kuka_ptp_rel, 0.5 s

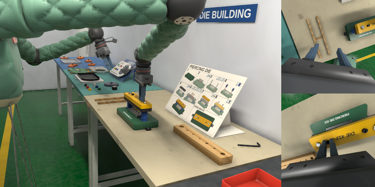R joints 100 35 -116 114 -91 68 -93, 680 -75 990, 0 1 -100, 16 99 1, 11. L joints 36 59 -32 129 -113 89 19, 660 296 1082, 34 -23 -91, -55 -83 0, 60. Torso joints 775. Base. Camera 141 -1060 1315, 46 85 -26, 88 -46 4

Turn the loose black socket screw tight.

R: PTP_REL {A1 0.14, A2 -0.11, A3 -0.19, A4 0.08, A5 -0.24, A6 -0.04, A7 57.66}
R: GRIP(0.0)
